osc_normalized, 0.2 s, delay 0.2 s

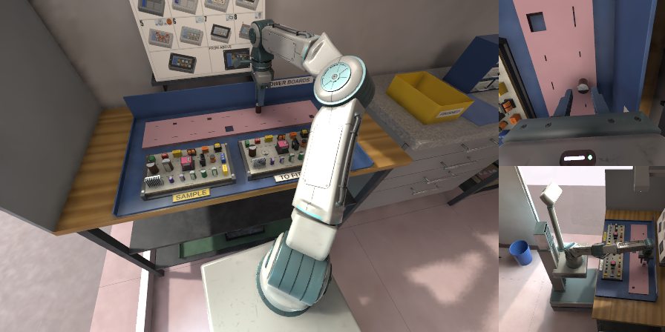R 645 -125 880, -2 1 -100, 99 -11 -2, 35. Base. Head -18 51. Camera -3 126 1320, 60 -19 -78, -31 -95 0

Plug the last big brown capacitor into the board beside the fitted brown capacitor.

[0.002, -0.001, -0.001, 0.002, -0.002, 0.008, 0.35, 0.000, 0.000, 0.000, 0.000, 0.000]
